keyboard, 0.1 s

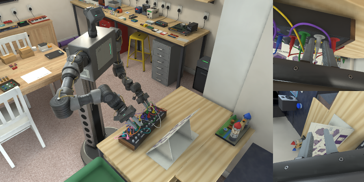R -12 930 853, 64 71 -29, -75 66 -3, 25. L 85 1236 1340, 54 71 -46, 65 0 76, 19. Base. Camera 2115, -1 62 79, 100 2 0

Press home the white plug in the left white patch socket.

L> f1 x19
